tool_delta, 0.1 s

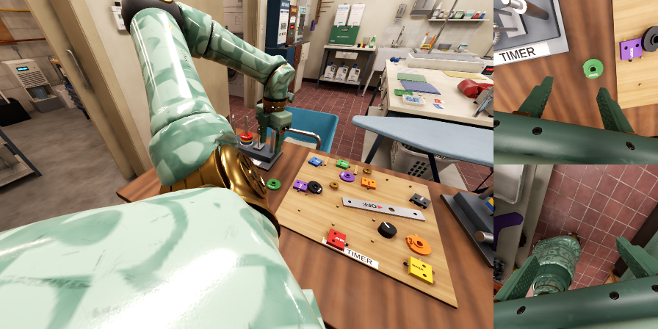R 389 301 -323, 0 100 0, 12 0 -99, 110. L 77 326 520, -1 100 0, 57 1 -82, 63. Base. Head 83 38. Camera 476, 0 62 78, 100 0 0

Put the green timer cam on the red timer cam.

R500500500 L495529558499500508500 B500500500 E500500
